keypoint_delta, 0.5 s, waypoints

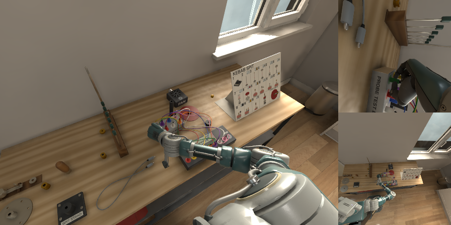R -52 678 463, 20 64 75, -97 0 25, 1, tips 16 35 106, 18 57 109, 6 45 63, -10 43 55, -22 42 51. Base. Camera 741, 0 75 66, 100 0 0

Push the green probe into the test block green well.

R501511500497503498506503496t506525484i506475479m500500500r500500500l501499501 B500500500
